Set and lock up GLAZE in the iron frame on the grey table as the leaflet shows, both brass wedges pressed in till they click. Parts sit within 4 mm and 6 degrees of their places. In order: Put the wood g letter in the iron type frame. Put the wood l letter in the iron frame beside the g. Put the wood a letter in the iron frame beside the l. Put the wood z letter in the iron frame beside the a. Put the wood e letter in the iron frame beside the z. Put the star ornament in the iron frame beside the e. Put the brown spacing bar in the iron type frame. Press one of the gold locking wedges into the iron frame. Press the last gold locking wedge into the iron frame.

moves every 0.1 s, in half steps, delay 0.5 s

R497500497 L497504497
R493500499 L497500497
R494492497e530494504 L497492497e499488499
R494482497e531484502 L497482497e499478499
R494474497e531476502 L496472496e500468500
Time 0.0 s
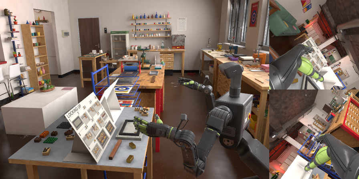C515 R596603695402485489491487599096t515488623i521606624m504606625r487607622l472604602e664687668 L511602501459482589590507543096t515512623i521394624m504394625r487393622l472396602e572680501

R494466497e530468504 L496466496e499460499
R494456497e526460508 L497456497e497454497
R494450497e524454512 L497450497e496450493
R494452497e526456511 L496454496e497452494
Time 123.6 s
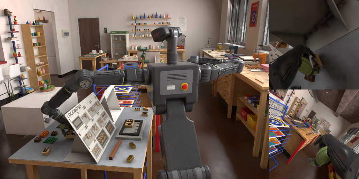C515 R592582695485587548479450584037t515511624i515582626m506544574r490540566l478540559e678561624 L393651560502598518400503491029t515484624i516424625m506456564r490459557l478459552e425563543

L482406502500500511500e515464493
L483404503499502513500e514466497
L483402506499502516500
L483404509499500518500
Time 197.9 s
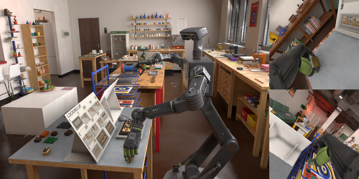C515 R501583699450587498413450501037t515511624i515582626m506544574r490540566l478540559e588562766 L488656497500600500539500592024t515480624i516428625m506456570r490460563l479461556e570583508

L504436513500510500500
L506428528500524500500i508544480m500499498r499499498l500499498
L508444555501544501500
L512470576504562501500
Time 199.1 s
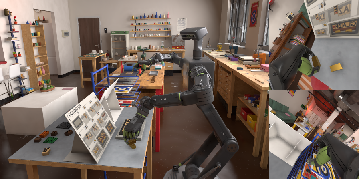C515 R501583699450587498413450501037t515511624i515582626m506544574r490540566l478540559e588562766 L491641517500600502583499555024t515480624i515427625m506455563r490457556l478459551e581574503

L510496588506574500500
L511498589506574500500e462514510
L513500588504574499500e454522516
L511500589504574499500e445528522
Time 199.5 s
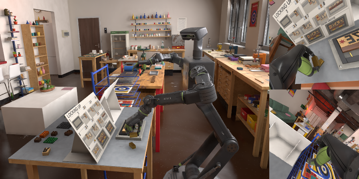C515 R501583699450587498413450501037t515511624i515582626m506544574r490540566l478540559e588562766 L493640536502600505600498504024t515480624i515427625m506455563r490457556l478459551e584572502

L514504589504572496500
L511502589503574497500
L513504588503574497500
L513504588503572497500
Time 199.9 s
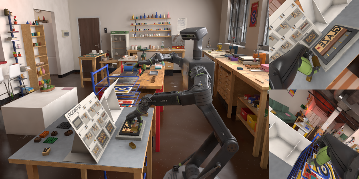C515 R501583699450587498413450501037t515511624i515582626m506544574r490540566l478540559e588562766 L495640555505600506587498451024t515480624i515427625m506455563r490457556l478459551e578575504

L513502585503570497500
L511502578503564497500
L509502559501550499500
L506500540501532499500e462506539
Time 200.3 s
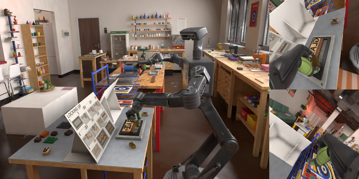C515 R501583699450587498413450501037t515511624i515582626m506544574r490540566l478540559e588562766 L498641573510599504549498413024t515480624i515427625m506455563r490457556l478459551e565582510

L505498518501516499500
hold
hold
hold
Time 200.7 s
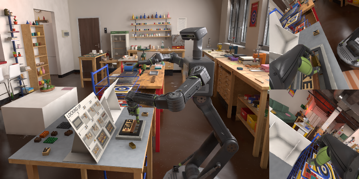C515 R501583700450587498413450501037t515511624i515582626m506544574r490540566l478540559e588562766 L500643591514599499500499400024t515480624i515427625m506455563r490457556l478459551e549589522

hold
hold
L501498499
hold
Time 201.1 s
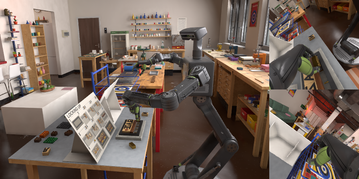C515 R501583700450587498413450501037t515511624i515582626m506544574r490540566l478540559e589562766 L501643597514599498484500401024t515480624i515427625m506455563r490457556l478459551e544590528

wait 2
L501506496499498499500
L500514492497498494500
L500516494
L501512499
L501508499
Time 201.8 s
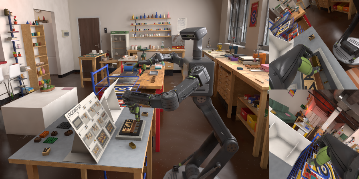C515 R501583700450587498413450501037t515511624i515582626m506544574r490540566l478540559e588562766 L501643596514599498484500401024t515480624i515427625m506455563r490457556l478459551e544590528

L501504499
L500500500
L497498500
L497498500501500504500
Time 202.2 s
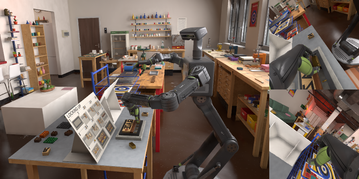C515 R501583700450587498413450501037t515511624i515582626m506544574r490540566l478540559e588562766 L500646595517598497485499401024t515480624i515427625m506455563r490457556l478459551e544591528

L499498501502500507500
L503498500502500513500
L504500499503500517500
L507504498503500517500
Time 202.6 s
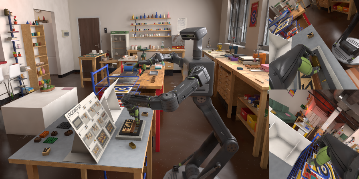C515 R501583700450587498413450501037t515511624i515582626m506544574r490540566l478540559e588562766 L500648595517598497485499401024t515480624i515427625m506455563r490457556l478459551e544592529

L507506498502500516500
L506508500502500510500
L504510499502500507500
L504514499
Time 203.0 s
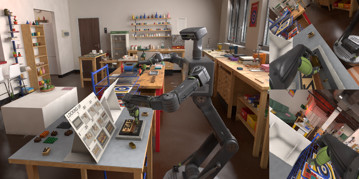C515 R501583700450587498413450501037t515511624i515582626m506544574r490540566l478540559e588562766 L499648596510599498485499401024t515480624i515427625m506455563r490457556l478459551e545592528

L503516497
L501524499
L501530499
L503530497
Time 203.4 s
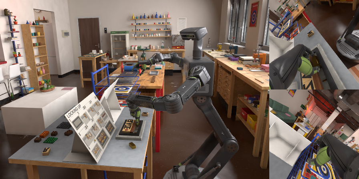C515 R501583700450587498413450501037t515511624i515582626m506544574r490540566l478540559e588562766 L500650595501600499485499401024t515480624i515427625m506455563r490457556l478459551e548593524

hold
hold
L503514497
L503504497
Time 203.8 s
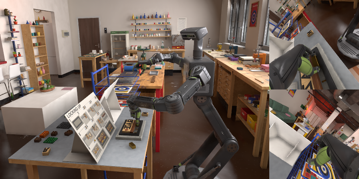C515 R502582700450587498413450501037t515511624i515582626m506544574r490540566l478540559e588562766 L500652596499600500485500401024t515480624i516427625m506455563r490457556l478459551e549593524

L503496497
L503488497e497488497
hold
hold
L501492499t503467489i505535488
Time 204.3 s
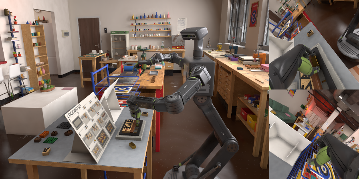C515 R502583700450587498413450501037t515511624i515582626m506544574r490540566l478540559e588562765 L500652596499600500485500401024t515480624i516427625m506455563r490457556l478459551e549594524

L501494499t501488498i501513498
Lt501501500i502499500
Lt501503500i502497500
Lt501504500i501495500
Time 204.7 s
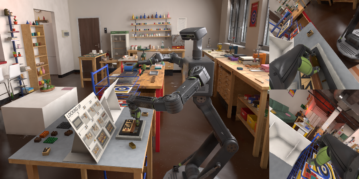C515 R501583700450587498413450501037t515511624i515582626m506544574r490540566l478540559e588562766 L500651596500600500485500401024t515479624i515426625m506455563r490457556l478459551e549592524

Lt500512500i500490500m500501505r500502504l500500503
L503500500t500509500i500490500m500502507l500501503
Lt500505500i500497500m500502508r500502507l501502506
Lt500499500i500502500m500500506r500500504l500501503
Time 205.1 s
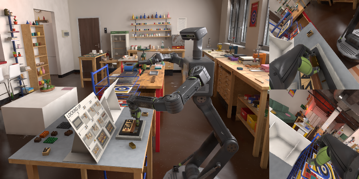C515 R501583700450587498413450501037t515511624i515582626m506544574r490540566l478540559e589562766 L500651596500600500485500401026t514481624i514425625m506455563r490457556l478459551e549592524

L503496500m500499504r500500502l500500503
L503482500r500500502l500500502
L501464496500498500500t500501500i499500500
L498452476500494500500t500501500m500500501r500500502
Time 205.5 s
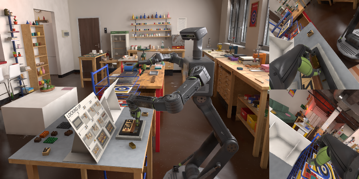C515 R501583700450587498413450501037t515511624i515582626m506544574r490540566l478540559e588562766 L500651595500600500485500401039t515490624i515415625m506456567r490459559l478459553e549592524

L496448452500488500500r500500502l501500501
L495460422500480500500
L493478398501474499500r500501501
L490490384501472499500i501500500l500500501
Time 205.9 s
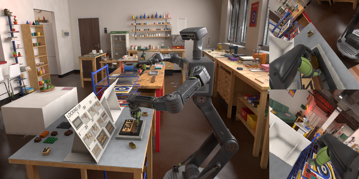C515 R501583700450587498413450501037t515511624i515582626m506544574r490540566l478540559e588562766 L500650595500600500485499401038t515489624i515417625m506456573r490459563l478460557e549592524

L491494383500472500500
L490496384500472500500e546474470
L490502387500472500500e541476475
L490506387499470501500e532482481
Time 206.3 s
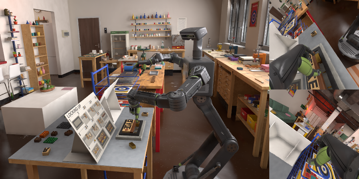C515 R501583700450587498413450501037t515511624i515582626m506544574r490540566l478540559e588562766 L499640586499600500494499400039t515490624i514417625m506456574r490459565l479461559e554587518

L491510388499472499500
L493508398500474500500
L493508412499478501500
L495506436499484501500
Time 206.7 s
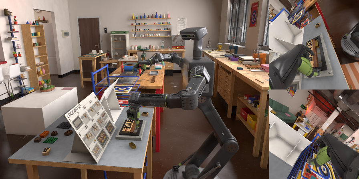C515 R501583699450587498413450501037t515511624i515582626m506544574r490540566l478540559e588562766 L497639560500600500515500401039t515490624i515417625m506456574r490460566l479461560e566582509

L498504462500490500500
L501500482
L501496496497498500500
L501496501
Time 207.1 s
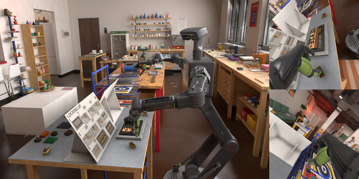C515 R501583699450587498413450501037t515511624i515582626m506544574r490540566l478540559e588562766 L494641537500600501536501407039t515490624i515417625m506456574r490460566l479461560e572579506

hold
hold
hold
hold
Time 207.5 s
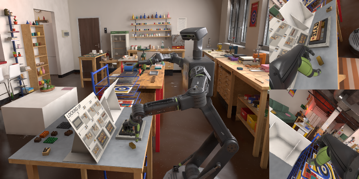C515 R501583699450587498413450501037t515511624i515582626m506544574r490540566l478540559e588562766 L493642527500600501543501410039t515490624i515417625m506456574r490460566l479461560e573579506

L501496504
hold
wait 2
L499510510500498500500
L493522518500496500500
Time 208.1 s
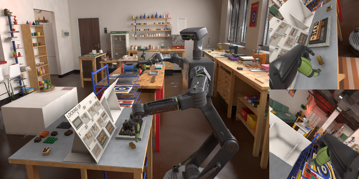C515 R501583699450587498413450501037t515511624i515582626m506544574r490540566l478540559e588562766 L493642526500600500544500410039t515490624i515417625m506456574r490460566l479461560e574579505

L492530523500494500500
L492534520500494500500
L496536513
L500532506
L503530503
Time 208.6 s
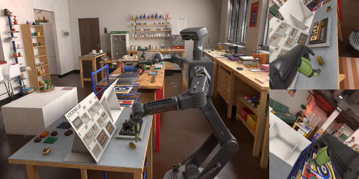C515 R501583699450587498413450501037t515511624i515582626m506544574r490540566l478540559e588562766 L493643527500600500544500410039t515490624i515417625m506456574r490460566l479461560e573579506

L503524500
L501512501
L501502501
hold
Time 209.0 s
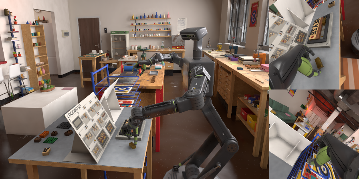C515 R501583699450587498413450501037t515511624i515582626m506544574r490540566l478540559e588562766 L491650531500600500547500412039t515490624i515417625m506456574r490460566l479461560e571582507

Lt500495500i500505500
hold
Li500505500
Lt500496500i500505500
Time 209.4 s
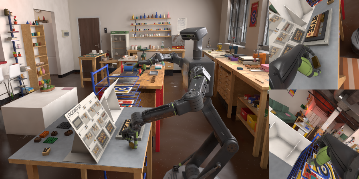C515 R501583699450587498413450501037t515511624i515582626m506544574r490540566l478540559e588562766 L491656531500600500547500412039t515490624i515417625m506456574r490460566l479461560e570585508

Li500505500
Lt500496500i500505500
Lt500496500i500505500
Lt500501500i499500500
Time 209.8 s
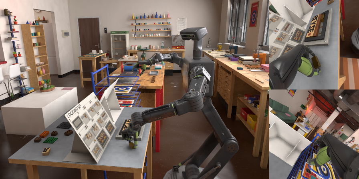C515 R501583699450587498413450501037t515511624i515582626m506544574r490540566l478540559e588562766 L491656531500600500547500412033t515486624i515421625m506456574r490460566l479461560e570585508

Lt501484497i501516496m500500499r500500499l500500499
Lt503467491i504531490m500500497r500500497l500500497
Lt505456483i507542481l501500497
Li507541482m500500497r500500497
Lt504456483i507542481m500500497r500500497l501499498
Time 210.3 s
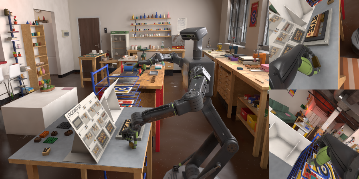C515 R501583699450587498413450501037t515511624i515582626m506544574r490540566l478540559e588562766 L491656531500600500547500412027t515483624i515426626m506456574r490460566l479461560e570585508

Li507543481m500500497l500500498
Lm500500497r500500497l500500498
L501494501m500500497r500500497l500500498
L501478501
L501458504m500500497r500499498l500499498
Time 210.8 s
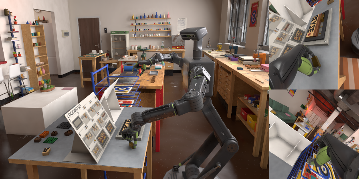C515 R501583699450587498413450501037t515511624i515582626m506544574r490540566l478540559e588562766 L491656531500600500547500412024t516480624i515427625m507456571r490460563l479461557e570585508

L504438513500504500500
L506426528501512499500
L509442562503528494500m500499498r500499499l500499499e476488507
L514468595504542490500
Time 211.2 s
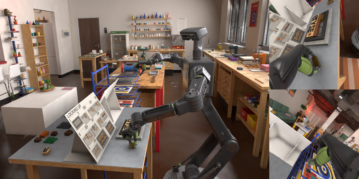C515 R501583699450587498413450501037t515511624i515582626m506544574r490540566l478540559e588562766 L491656531500600500547500412023t515480624i515427625m507456567r490460559l479460554e570585508

L514488614503550489500
L516498616501550490500r499499499l500500499
L517502609501548490500
L517506595501542490500
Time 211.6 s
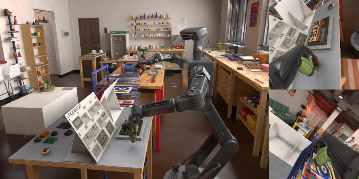C515 R501583699450587498413450501037t515511624i515582626m506544574r490540566l478540559e588562766 L491644534500600500544500410023t515480624i515427625m507456564r490459558l478459552e571581507

L514506572501532493500
L509504548501520496500e469508526
L505500524500510497500e483502514
Le492496506
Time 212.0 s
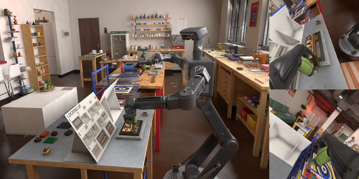C515 R501583699450587498413450501037t515511624i515582626m506544574r490540566l478540559e588562766 L494641556508600500511499401024t515480624i515427625m507455563r490458557l478458551e561584512

hold
hold
hold
hold
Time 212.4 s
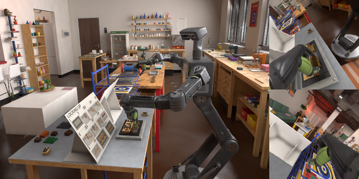C515 R501583700450587498413450501037t515511624i515582626m506544574r490540566l478540559e588562766 L497643572513599498487500401024t515480624i515427625m507455563r490458556l478458551e551588520

L501506499500500497500
L501514499500500494500
L503518500
L503514500499500499500
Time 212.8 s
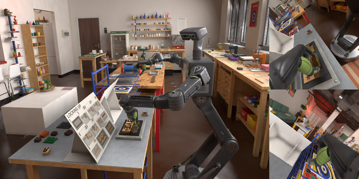C515 R501583699450587498413450501037t515511624i515582626m506544574r490540566l478540559e588562766 L497643573514599498485500401024t515480624i515427625m507455563r490458556l478458551e550587521

L503508500
L500504500
hold
L496498501
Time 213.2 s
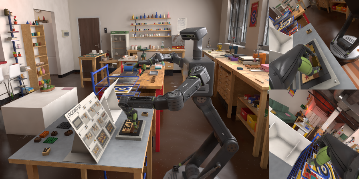C515 R501583700450587498413450501037t515511624i515582626m506544574r490540566l478540559e588562766 L497645573517599498485500401024t515480624i515427625m507455563r490458556l478458551e549588521

L496498501501500504500
L499498501502500507500
L504498499502500513500
L506498500503500517500
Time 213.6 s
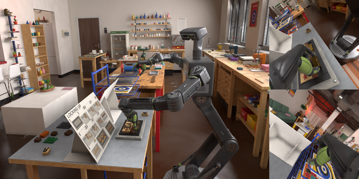C515 R501583699450587498413450501037t515511624i515582626m506544574r490540566l478540559e588562766 L497648573517599497485500401024t515480624i515427625m507455563r490458556l478458551e549589522

L507502498503498517500
L507506498502500516500
L506508500502500510500
L504510501502500507500
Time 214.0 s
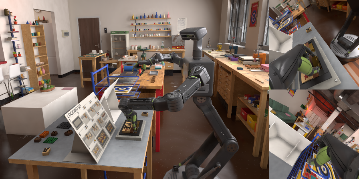C515 R501583700450587498413450501037t515511624i515582626m506544574r490540566l478540559e588562766 L496648573514599498485500401024t515480624i515427625m507455563r490458556l478458551e549589522

L503514500
L503516500
L503524500
L503532500
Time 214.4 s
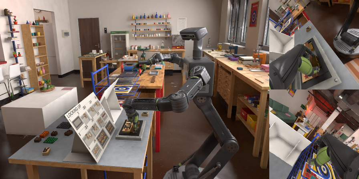C515 R501583699450587498413450501037t515511624i515582626m506544574r490540566l478540559e588562766 L497649573502600499485500401024t515480624i515427625m507455563r490458556l478458551e554589518

L503532500
hold
hold
L501514499
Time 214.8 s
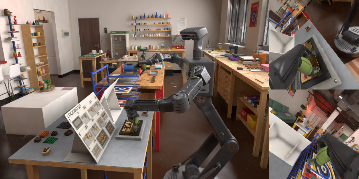C515 R502583700450587498413450501037t515511624i515582626m506544574r490540566l478540559e588562766 L497651573499600500486500401024t515480624i515427625m507455563r490458556l478458551e555590517

L501502499
L501494499
L503488500
L503486500
hold
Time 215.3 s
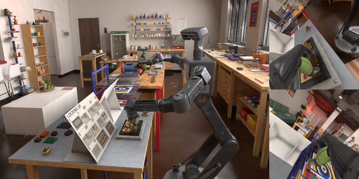C515 R502583700450587498413450501037t515511624i515582626m506544574r490540566l478540559e588562765 L497652573498600500486500401024t515480624i516428625m507455563r490458556l478458551e555590518

hold
L503492500t502477494i503524494
L501496501t501500500i500501500
Lt500502500i500498500
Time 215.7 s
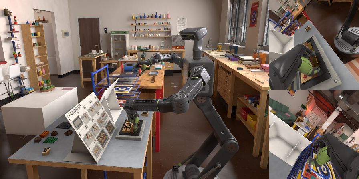C515 R501583700450587498413450501037t515511624i515582626m506544574r490540566l478540559e588562766 L497651573500600500485500401024t515480624i515427625m507455563r490458556l478458551e555590518

Lt500504500i500496500
Lt500511499i500490500m500501503r500501502l500501501
L503500500i500489500m500501506r501503503l501503503
Lt500505500i500495500r500501506l501502505
L503498500i500501500m500500506r500500504
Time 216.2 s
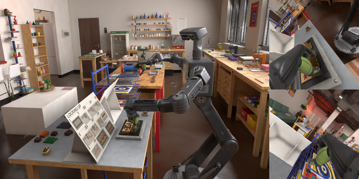C515 R501583699450587498413450501037t515511624i515582626m506544574r490540566l478540559e589562766 L497651573500600500486500401025t515481624i516426625m507455563r490458556l478458551e556590517

L503484500t500498501m500500506r500501503
L503464497t500505500i499494500r500500502l500500502
L501444484t500507500i499491500r500500502
L500430466r500500502l500500502
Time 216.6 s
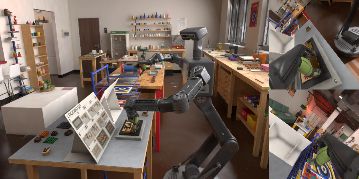C515 R501583700450587498413450501037t515511624i515582626m506544574r490540566l478540559e588562766 L496651573499600500486500401039t515490624i516417626m507456566r490459558l478460552e555590518

L498428436r500500502e512464481
L497436411r500500502l501500502
L497442400t500501500
L497444397
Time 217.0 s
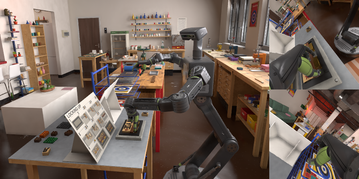C515 R501583699450587498413450501037t515511624i515582626m506544574r490540566l478540559e588562766 L497647573499600500485500401040t515492625i515416626m507456573r490461562l478461556e556589517

L496450395
L496456395
L496462404
L497468417
